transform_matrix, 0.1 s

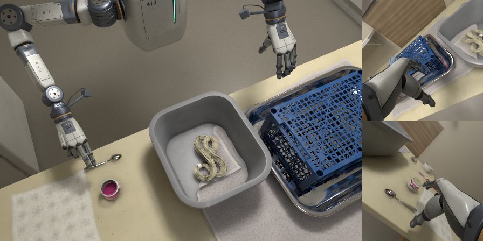R 370 -413 80, 40 -5 -92, 91 15 38, 96, tips 15 -12 123, 24 106 124, 7 106 125, -10 40 66, -22 39 59. L 401 262 241, 0 0 -100, -100 0 0, 96, tips 15 12 123, 21 -106 124, 4 -106 125, -13 -107 122, -28 -104 102. Camera 859 -278 997, -45 20 -87, 43 90 -1
right matrix: -0.117 0.911 0.395 0.370 0.988 0.148 -0.048 -0.413 -0.103 0.385 -0.917 0.080; gripper: 0.096; thumb: 0.015 -0.012 0.123; index: 0.024 0.106 0.124; middle: 0.007 0.106 0.125; ring: -0.010 0.040 0.066; little: -0.022 0.039 0.059
left matrix: 0.000 -1.000 0.000 0.401 -1.000 0.000 0.000 0.262 0.000 0.000 -1.000 0.241; gripper: 0.096; thumb: 0.015 0.012 0.123; index: 0.021 -0.106 0.124; middle: 0.004 -0.106 0.125; ring: -0.013 -0.107 0.122; little: -0.028 -0.104 0.102

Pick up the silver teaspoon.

right matrix: -0.117 0.912 0.394 0.370 0.988 0.147 -0.047 -0.413 -0.101 0.384 -0.918 0.080; thumb: 0.016 -0.012 0.124; index: 0.023 0.105 0.125; middle: 0.006 0.105 0.125; little: -0.021 0.039 0.059
left matrix: 0.000 -1.000 0.000 0.401 -1.000 0.000 -0.001 0.262 0.001 0.000 -1.000 0.241
